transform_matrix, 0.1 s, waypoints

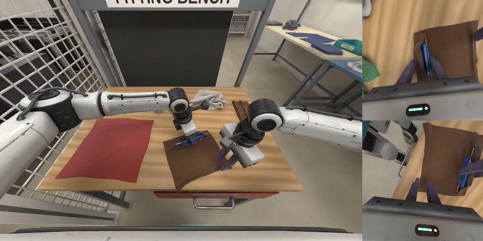R 331 -157 909, -5 13 -99, 94 34 0, 24. L 473 -49 878, 11 -23 -97, -94 -34 -3, 53. Base. Head 0 49. Camera 148 0 1368, 66 0 -75, 0 -100 0
right matrix: -0.334 0.942 -0.045 0.331 0.932 0.337 0.131 -0.157 0.138 0.002 -0.990 0.909; gripper: 0.024
left matrix: 0.318 -0.941 0.113 0.473 -0.913 -0.336 -0.233 -0.049 0.257 -0.029 -0.966 0.878; gripper: 0.053
base: 0.000 0.000 0.000
head: -0.001 0.850

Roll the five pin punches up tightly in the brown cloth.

right matrix: -0.335 0.941 -0.049 0.331 0.931 0.339 0.134 -0.157 0.143 -0.001 -0.990 0.909
left matrix: 0.313 -0.941 0.130 0.471 -0.915 -0.335 -0.225 -0.050 0.256 -0.049 -0.965 0.879; gripper: 0.049
head: -0.001 0.836
